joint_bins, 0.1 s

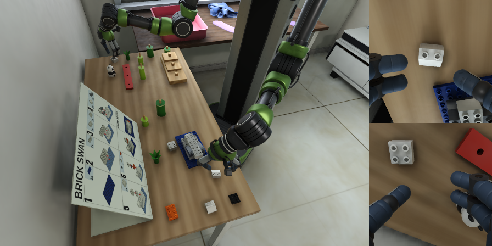R joints 46 13 93 -28 -76 -136, 403 -622 833, 0 0 -100, 1 100 0, 43, tips 0 -31 145, 12 30 147, -12 30 147. L joints 6 21 77 32 -76 122, 635 219 802, -1 2 -100, 64 -77 -2, 44, tips 0 31 129, 12 -30 131, -12 -30 131. Torso joints 616. Base. Camera 995 325 1464, -53 -38 -76, -61 80 2

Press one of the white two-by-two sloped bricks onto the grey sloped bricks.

128 128 128 128 128 128 88 128 128 128 128 128 128 128 128 128 129 127 123 130 134 124 90 128 128 128 128 128 128 128 128 128 128 128 128 128
